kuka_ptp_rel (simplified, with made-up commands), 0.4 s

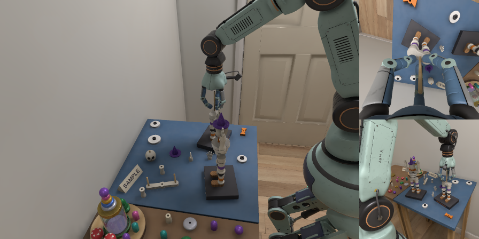R joints 13 9 108 2 54 -90, 409 -95 986, 0 -1 -100, 25 97 -1, 16, tips 0 -15 146, 15 8 146, -13 8 146. Torso joints 225. Base. Camera 303 760 1549, 23 -78 -59, -97 -23 -8

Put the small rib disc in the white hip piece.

PTP_REL {A1 0.04, A2 -0.65, A3 -0.56, A4 -0.02, A5 1.19, A6 0.01}
GRIP(17.9)
SET_index({index_x -1.5, index_y -1.7, index_z 0.5})
